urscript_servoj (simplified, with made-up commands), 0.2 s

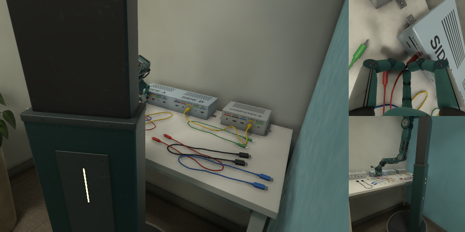R joints 2 2 82 31 -60 67, 506 3 35, 51 -24 -82, -7 -97 25, 8, tips 0 -13 135, 10 6 135, -11 6 135. Torso joints 811. Base. Camera -549 -210 454, 90 5 -43, 7 -100 5
servoj([0.0294, 0.0350, 1.4271, 0.5431, -1.0427, 1.1687])
rq_move(241)
set_thumb([0.000, -0.013, 0.135])
set_index([0.010, 0.006, 0.135])
set_middle([-0.011, 0.006, 0.135])
set_torso([0.811])
set_base([0.000, 0.000, 0.0000])

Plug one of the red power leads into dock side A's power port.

rq_move(222)
set_thumb([0.000, -0.017, 0.136])
set_index([0.015, 0.009, 0.137])
set_middle([-0.015, 0.008, 0.136])
set_base([0.000, 0.000, -0.0005])
